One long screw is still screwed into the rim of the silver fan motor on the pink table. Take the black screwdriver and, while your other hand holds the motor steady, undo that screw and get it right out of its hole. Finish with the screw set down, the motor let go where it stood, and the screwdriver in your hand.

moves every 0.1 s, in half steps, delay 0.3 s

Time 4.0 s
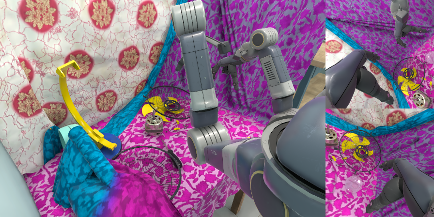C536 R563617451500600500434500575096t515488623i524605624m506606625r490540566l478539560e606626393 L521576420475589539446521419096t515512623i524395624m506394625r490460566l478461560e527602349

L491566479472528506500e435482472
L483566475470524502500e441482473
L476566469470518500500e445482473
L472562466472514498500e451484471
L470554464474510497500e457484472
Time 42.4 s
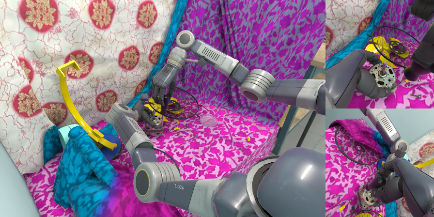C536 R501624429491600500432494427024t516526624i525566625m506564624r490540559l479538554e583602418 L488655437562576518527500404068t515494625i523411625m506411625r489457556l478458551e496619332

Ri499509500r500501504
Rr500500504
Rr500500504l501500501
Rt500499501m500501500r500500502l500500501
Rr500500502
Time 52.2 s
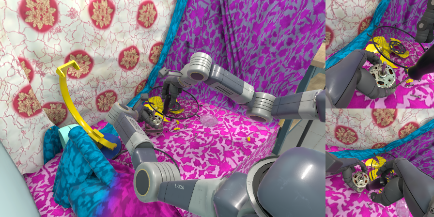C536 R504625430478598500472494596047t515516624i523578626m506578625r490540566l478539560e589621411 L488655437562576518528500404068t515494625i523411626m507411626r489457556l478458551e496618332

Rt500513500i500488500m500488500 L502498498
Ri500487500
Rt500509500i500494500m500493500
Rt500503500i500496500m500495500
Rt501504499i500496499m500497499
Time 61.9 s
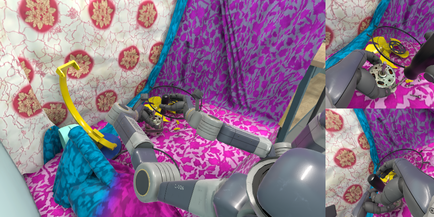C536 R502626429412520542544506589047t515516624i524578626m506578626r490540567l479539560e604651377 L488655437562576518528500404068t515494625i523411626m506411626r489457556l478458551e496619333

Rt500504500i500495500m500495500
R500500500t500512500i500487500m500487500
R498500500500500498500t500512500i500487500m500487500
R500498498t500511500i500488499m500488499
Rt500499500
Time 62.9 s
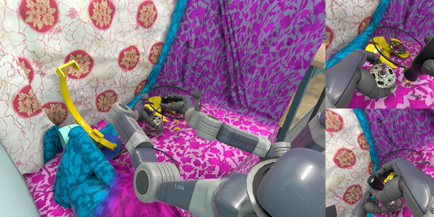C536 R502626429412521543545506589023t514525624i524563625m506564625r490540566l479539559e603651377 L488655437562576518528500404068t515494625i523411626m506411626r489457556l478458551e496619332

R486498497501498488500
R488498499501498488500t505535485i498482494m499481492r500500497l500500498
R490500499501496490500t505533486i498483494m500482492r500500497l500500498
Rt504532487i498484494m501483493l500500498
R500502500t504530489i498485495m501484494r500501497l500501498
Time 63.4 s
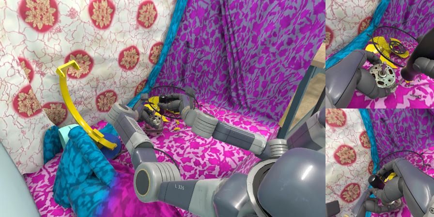C536 R499626429414528542545501590021t514528624i523563625m505564625r490540561l479540555e599649379 L488655437562576518528500404068t515494625i523411626m506411626r489457556l478458551e496618333

Rt503529489i498486495m500485494
Rt503528490i498487495l500501499
Rt503531487i498485494m498484493r500501499l500501499
R500502500498494500500t504535485i498483493m498482492
R500502502498488500500t504537484i497482493m499481491r500502499l500501499
R502502504500480500500t504537483i497482493
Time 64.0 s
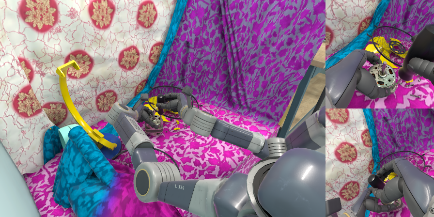C536 R498626429414531541543500590021t515528624i524563625m507564625r490541557l478541552e598648380 L488655437562576518528500404068t515494625i523411626m506411626r489457556l478458551e496618333

R504502504500470500500t504538483
R504502504500462502500
R504502504500456502500r499501500
R502502506498450500500
R502502506498446500500
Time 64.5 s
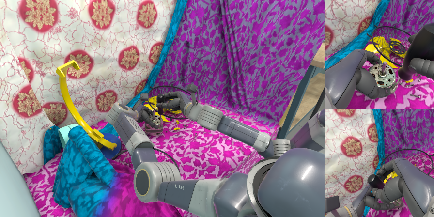C536 R497626430408532524526500597020t516528624i524562625m507564624r490542556l478542551e603650380 L488655437562576518528500404068t515494625i523411626m506411626r489457556l478458551e496618333

R502502506500448502500e538488546
R500502504500450502500
R502500504500460502500
hold
R502500500500494500500
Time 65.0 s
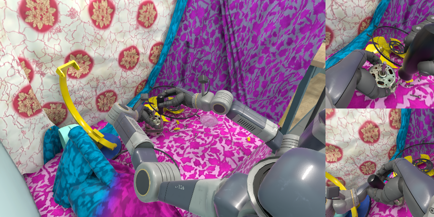C536 R497626430407531481480500598020t516528624i524562625m507564624r490543556l478542551e613650385 L488655437562576518528500404068t515494625i523411626m506411626r489457556l478458551e496618333

hold
hold
R498500500500480500500
R498502504500462500500
R500504508500454500500e501462556
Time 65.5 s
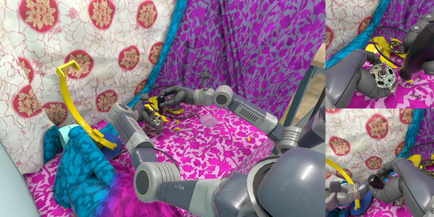C536 R498626430410531468467500594020t516528624i524562625m507564624r490543556l478542551e617647393 L488655437562576518528500404068t515494625i523411626m506411626r489457556l478458551e496618332

R500502506500450500500e474470539
R500502502500446502500e454468534
R502504500502440506500
R504502500503440510500
R506502498503452510500
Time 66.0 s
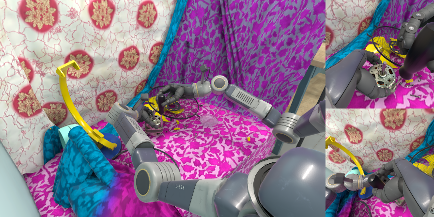C536 R498626430429531437434500575020t516528624i524562625m507564624r490543556l478542551e616640404 L488655437562576518528500404068t515494625i523411626m506411626r489457556l478458551e496618332

R506500496504468508500t503539482m498482493
R506500496502488506500
R504500496500502502500
hold
hold
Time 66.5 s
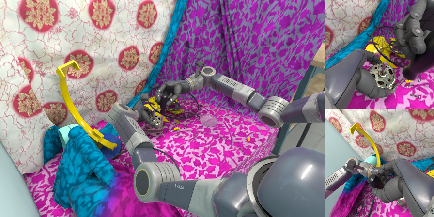C536 R500626430458529414409492542020t516528624i524562625m507564624r490543556l478542551e603628413 L488655437562576518528500404068t515494625i523411626m506411626r489457556l478458551e496619332

Rt503534486i497485495m499483494
Rt501517495i499493498m500492498
Rt500499500i500500499m501500500
Rt500498500i500501500m500501500
Rt500497500i500502500m500503500
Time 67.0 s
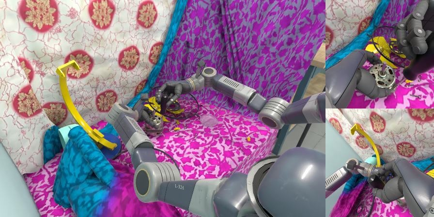C536 R500626430456529415410491543021t515528624i524563625m506564625r490543556l478542551e604628412 L488655437562576518528500404068t515494625i523411626m506411626r489457556l478458551e496619332

Rt500497500i500504500m499504500
Rt500492500i500510500m500510500r500499502l500499501
Rt500491500i500512500m500510500r500498506l501498505
Rr500499504l500498504
Rt500497500r500498506l501498504
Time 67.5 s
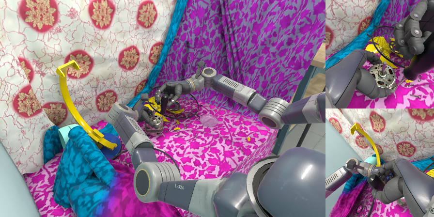C536 R500627430456529415410492543029t515524624i524566625m506568625r490543556l478542551e604629412 L488655437562576518528500404068t515494625i523411626m506411626r489457556l478458551e496619332

Rr500499505l501499504
Rr500498503
Rr500500502
Rr500500501l500500502
hold
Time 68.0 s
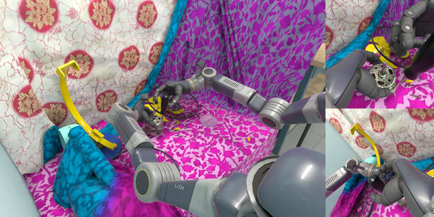C536 R500626430456529415410491543047t515516624i524577625m506577625r490540564l479539557e604629412 L488655437562576518528500404068t515494625i523411626m506411626r489457556l478458551e496619332

Rr500500501
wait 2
R504496496508508494500
R506494496523522489500
R506492494533534480500
R507490490540542470500
R507488488542544466500
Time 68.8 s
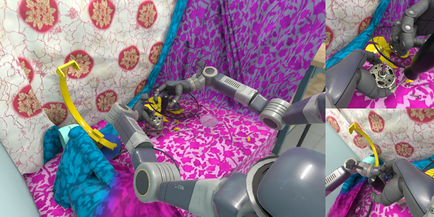C536 R500626430453534419412492547047t515516624i524577625m506577625r490540566l479539560e605629412 L488655437562576518528500404068t515494625i523411626m506411626r489457556l478458551e496619332

R505488488540546462500
R501490490536546456500
R496490492535548452500
R494490494531548448500
R494490496525546445500
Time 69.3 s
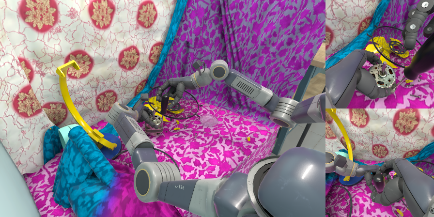C536 R502626429446574460435493576047t515516624i524577625m506577625r490540566l479539560e615629414 L488655437562576518528500404068t515494625i523411626m506411626r489457556l478458551e496618332

R494492496519542449500
R496494496512534457500e410428491
R498494496508520472500
hold
hold
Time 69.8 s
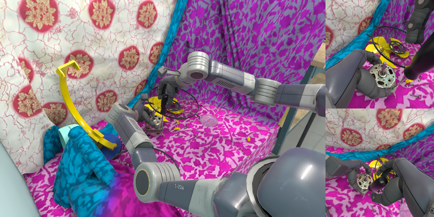C536 R501625429480598498469495595047t515516624i524577625m506577625r490540566l479539560e593610420 L488655437562576518528500404068t515494625i523411626m506411626r489457556l478458551e496618332

hold
R504500502496500502500
R506500504
R504500502498500502500
hold
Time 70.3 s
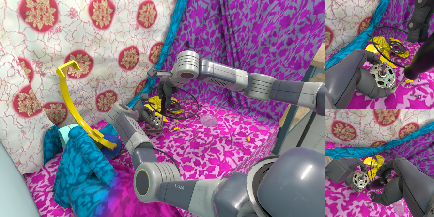C536 R501624429488599501474496596047t515516624i524577625m506577625r490540566l479539560e586604419 L488655437562576518528500404068t515494625i523411626m506411626r489457556l478458551e496619332

hold
Rt500504500i499496500m500496500
Rt500512500i499488500m500488500
Rm500488500
R502498500t500510500i500493500m500495500
Rt500503500i500496500m500496500
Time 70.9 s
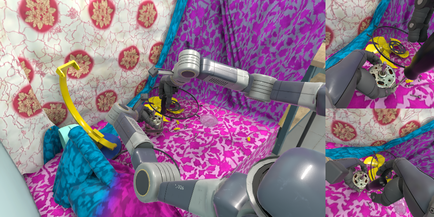C536 R502624430486599499474498596046t515516624i524577625m506577625r490540566l479539560e587605419 L488655437562576518528500404068t515494625i523411626m506411626r489457556l478458551e496619332

Rt500504499m500497499
Rt501516495i499491497m500490496r500500497l500501498
Rt503527490i498486495m499487494l501500497
Rt502524492i498488496m499489495r500500497l501501497
Ri498488497m499488496r500500497l501501497
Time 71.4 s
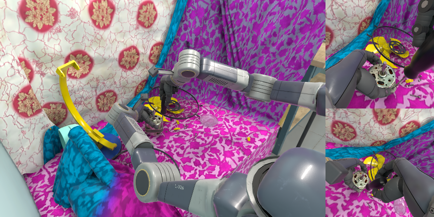C536 R502624430487599499474498596024t515527624i524565626m506566625r490540566l479539560e587605419 L488655437562576518528500404068t515494625i523411626m506411626r489457556l478458551e496619332

Rr500500497
Rt502521493l500500498
Rt502519494i499490497m500490497r500500497l500500498
R500498498500496498500t502515495i499492497m500492497l500500498
R490498497502480492500t501513497i499493498m500493498r500501497l500501498
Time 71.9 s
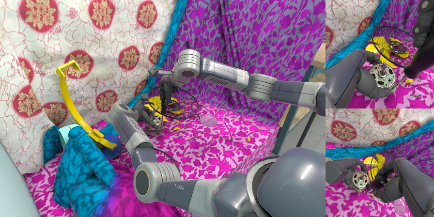C536 R502624430486599499474497596021t515529624i523564625m505565625r490540561l479540555e587605419 L488655437562576518528500404068t515494625i523411626m506411626r489457556l478458551e496619332

R482500497505462486500t501511497i499494498m500494498l500501498
R480500495505446484500r500501498l500501498
R482500495505434486500t501511497i500495498m501495498r500501498e515488513 Lt502457491i500521499
R490500499502436492500t501512497l500501499
R496500500500446496500t501514497i499494499m500494498r500501499
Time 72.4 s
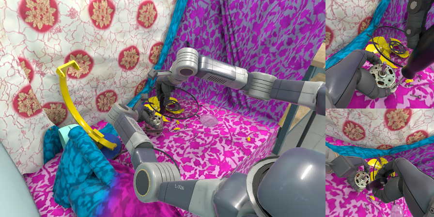C536 R499624430494600499454498589022t515527624i523564625m506564625r490541558l478541552e587603419 L488655437562576518528500404068t515494625i523411626m506411626r489457556l478458551e496619332

R500500498500468500500t501516495i499492498m500492497r500502499
Rt501517495
R502500498t501516495
Rt501515496i498493498
hold
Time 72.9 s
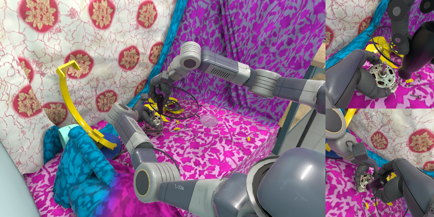C536 R497624430500600500420500560021t515528624i524564625m506565625r490543556l478542551e591602422 L488655437562576518528500404068t515494625i524412626m507411626r489457556l478458551e496619332

Rt501514496m499493497
Rm499493498
R502502500
hold
hold
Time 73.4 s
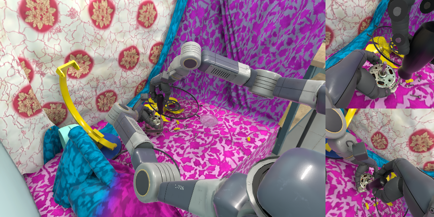C536 R497624430500600500420500560022t515528624i523564625m506565625r490543555l478542551e591603422 L488655437562576518528500404068t515494625i524412626m507411626r489457556l478458551e496619332

hold
R502502498500466498500
R502502498500430498500e523498511
R504502500500412500500
R506502502498406502500e508496504
R508502502498404506500
R512502507497404510500
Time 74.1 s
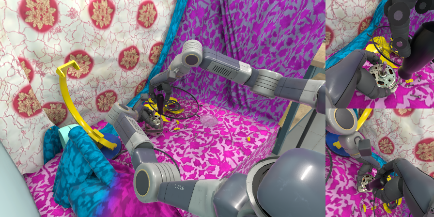C536 R497624430501600500407501537022t515528624i523564625m506564625r490543555l478542551e594602423 L488655437562576518528500404068t515494625i524411626m507411626r489457556l478458551e496619332

R516502507497408514500
R518502507499414514500
R514502505499430514500
R508502500500464508500
R504502496500490502500
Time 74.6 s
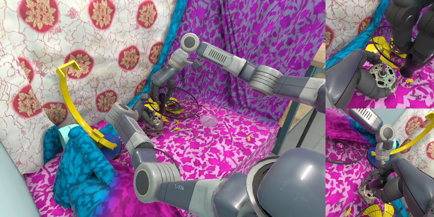C536 R499624431495600497413494452022t515528624i523564625m506564625r490543555l478542551e591600423 L488655437562576518528500404068t515494625i524412626m506411626r489457556l478458551e496619332

hold
hold
Rt500508498i500496499m500496499
Rt500501500i500499500m500499500
Rt500499500i500501500m500501500
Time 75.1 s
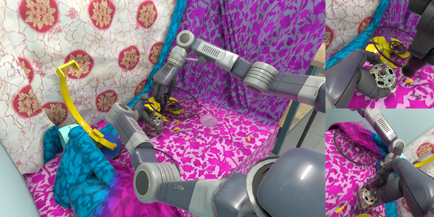C536 R501624432489599494433488427021t515528624i523564625m506565625r490543555l478542551e586596421 L488655437562576518528500404068t515494625i524412626m506411626r489457556l478458551e496619332

Rt500498500i500503500m500503500
Rt500497500i500504500m500504500
Rt500494500i500507500m500508500r500499501l500499501
Rt500491500i500510500m500511500r500499502l500500503
Ri500509500r500498506l500499504 Lt503457491i498521498
